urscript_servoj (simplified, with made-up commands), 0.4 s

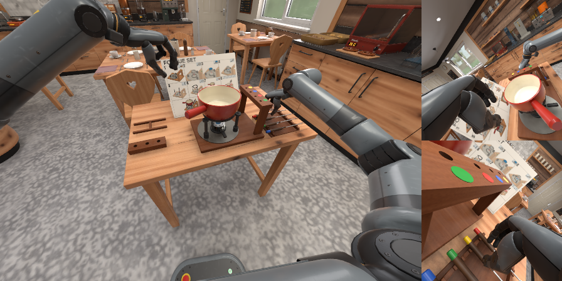R joints 48 64 -34 78 75 -63 -7, 703 -394 877, 2 -6 -100, 93 37 0, 26, tips 17 26 123, 25 68 125, 6 68 124, -13 40 67. L joints 75 62 -41 104 91 -59 10, 630 61 1125, 21 -26 -94, -61 72 -34, 26, tips 17 -25 123, 25 -68 125, 6 -68 124, -13 -40 67. Torso joints 530. Base. Camera 131 -11 1287, 70 -9 -71, -13 -99 0
right: servoj([0.8405, 1.1164, -0.5890, 1.3612, 1.3072, -1.0932, -0.1139])
right: rq_move(187)
right: set_thumb([0.017, 0.026, 0.123])
right: set_index([0.025, 0.068, 0.125])
right: set_middle([0.006, 0.068, 0.124])
right: set_ring([-0.013, 0.040, 0.067])
left: servoj([1.3144, 1.0895, -0.7101, 1.8082, 1.5802, -1.0357, 0.1750])
left: rq_move(186)
left: set_thumb([0.017, -0.025, 0.123])
left: set_index([0.025, -0.068, 0.125])
left: set_middle([0.006, -0.068, 0.124])
left: set_ring([-0.013, -0.040, 0.067])
set_torso([0.530])
set_base([0.000, 0.000, 0.0000])

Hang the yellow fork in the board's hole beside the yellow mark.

right: servoj([0.8223, 1.1163, -0.6001, 1.3671, 1.2999, -1.0643, -0.1096])
right: set_index([0.025, 0.068, 0.124])
right: set_ring([-0.013, 0.040, 0.066])
left: set_thumb([0.017, -0.026, 0.123])
left: set_index([0.026, -0.068, 0.125])
left: set_middle([0.006, -0.068, 0.125])
set_base([0.000, 0.000, -0.0001])
